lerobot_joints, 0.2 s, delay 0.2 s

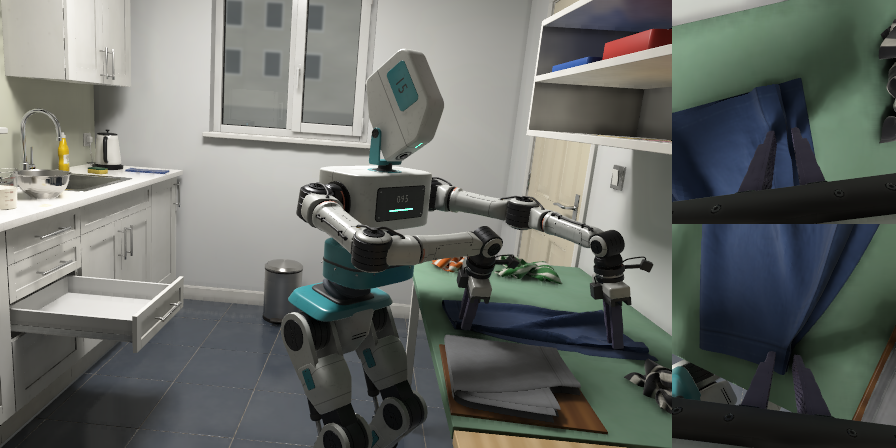R joints 80 18 -84 91 -80 84 -157, 386 27 833, -28 25 -93, 70 -61 -37, 26. L joints 88 16 -92 37 78 -81 65, 684 256 831, 18 16 -97, 67 -75 -1, 24. Torso joints 285. Base. Camera 1149 -1155 1353, -73 66 -20, 66 75 7
{"right_j1.pos": 80.0, "right_j2.pos": 17.6, "right_j3.pos": -83.7, "right_j4.pos": 90.6, "right_j5.pos": -79.6, "right_j6.pos": 84.5, "right_j7.pos": -156.8, "right_grip.pos": 21, "left_j1.pos": 88.0, "left_j2.pos": 15.7, "left_j3.pos": -92.0, "left_j4.pos": 37.5, "left_j5.pos": 78.1, "left_j6.pos": -81.1, "left_j7.pos": 64.8, "left_grip.pos": 19, "t1.pos": 284.8, "forward.pos": 0.0, "left.pos": 0.0, "turn_left.pos": 0.0}

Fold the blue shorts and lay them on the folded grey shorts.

{"right_j1.pos": 81.4, "right_j2.pos": 18.1, "right_j3.pos": -82.7, "right_j4.pos": 90.4, "right_j5.pos": -78.2, "right_j6.pos": 86.0, "right_j7.pos": -157.1, "right_grip.pos": 21, "left_j1.pos": 89.2, "left_j2.pos": 15.2, "left_j3.pos": -91.4, "left_j4.pos": 36.9, "left_j5.pos": 78.2, "left_j6.pos": -82.6, "left_j7.pos": 64.5, "left_grip.pos": 19, "t1.pos": 284.9, "forward.pos": 0.0, "left.pos": 0.0, "turn_left.pos": 0.0}
